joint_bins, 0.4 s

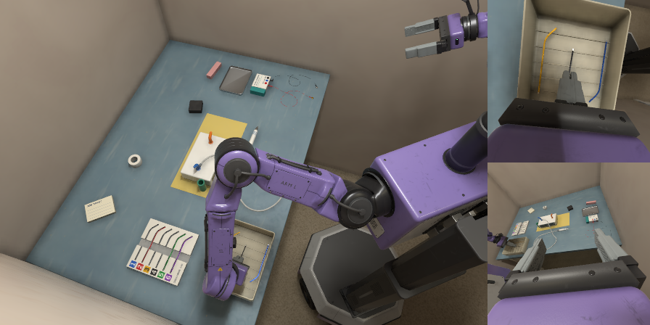R joints 155 80 58 134 112 48 -10, 418 -121 1236, 48 76 -43, 82 -57 -11, 94. L joints 133 45 -76 117 91 -77 12, 109 531 834, 35 -32 -88, -68 -73 0, 2. Torso joints 743. Base. Camera -131 550 1894, 47 -13 -87, -35 -94 -5

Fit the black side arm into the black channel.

128 127 128 128 128 127 129 255 127 108 118 123 115 104 135 0 129 128 128 128
